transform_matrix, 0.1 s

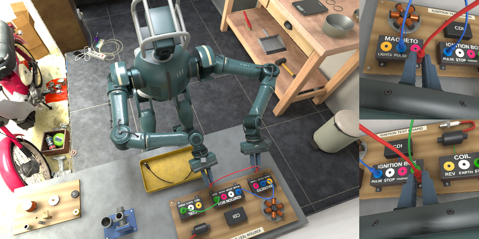R 604 53 109, 78 9 -62, 13 -99 1, 11. L 599 277 104, 78 -10 -62, -12 -99 1, 11. Base. Camera 806 -147 1050, -49 15 -86, 28 96 1
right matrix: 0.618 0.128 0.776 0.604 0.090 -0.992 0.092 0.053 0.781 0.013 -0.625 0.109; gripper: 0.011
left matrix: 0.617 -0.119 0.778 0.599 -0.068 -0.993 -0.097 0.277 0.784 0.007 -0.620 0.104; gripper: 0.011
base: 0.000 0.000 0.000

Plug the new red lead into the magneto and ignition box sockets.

right matrix: 0.624 0.054 0.780 0.628 0.044 -0.998 0.034 0.092 0.780 0.013 -0.625 0.103; gripper: 0.000
left matrix: 0.618 -0.046 0.785 0.624 -0.030 -0.999 -0.035 0.277 0.786 -0.001 -0.619 0.099; gripper: 0.000
